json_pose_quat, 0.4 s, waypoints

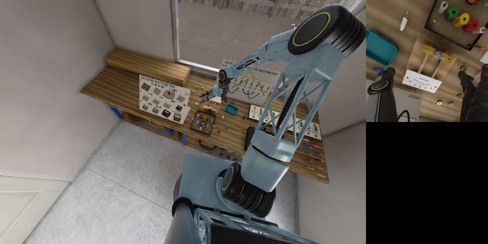R 715 77 855, 5 5 -100, -19 98 4, 152, tips 0 -92 176, 30 125 157, 0 90 178, -30 125 157. Base. Camera 5 216 1663, 48 10 -87, 20 -98 0
{"arm": {"position": [0.715, 0.077, 0.855], "rotation": [0.026, -0.093, 0.995, 0.020], "gripper": 0.152, "thumb": [0.000, -0.092, 0.176], "index": [0.030, 0.125, 0.157], "middle": [0.000, 0.090, 0.178], "ring": [-0.030, 0.125, 0.157]}, "base": [0.000, 0.000, 0.000]}

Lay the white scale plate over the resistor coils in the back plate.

{"arm": {"position": [0.779, 0.083, 0.849], "rotation": [0.004, 0.060, 0.998, 0.002], "index": [0.030, 0.124, 0.156], "middle": [0.000, 0.091, 0.178], "ring": [-0.030, 0.124, 0.158]}}
